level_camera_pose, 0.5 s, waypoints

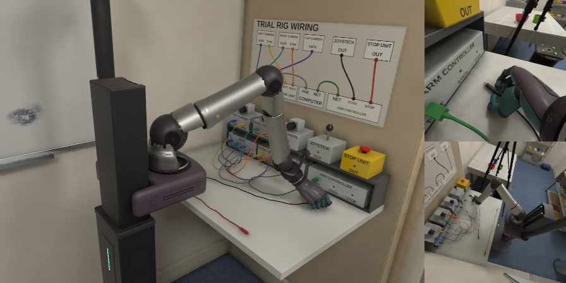R 447 686 1125, 40 86 33, 63 0 -78, 8, tips 18 30 106, 18 63 108, 7 43 69, -10 41 61, -21 40 55. Base. Camera 683, 1 36 93, 100 -4 0
R612672531540586533563500422008t500500500i500500500m500500500r500500500l500500500 B500500500

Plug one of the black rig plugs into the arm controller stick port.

R614672532545586524547500412008i499500500m500500505r500500504l500500503
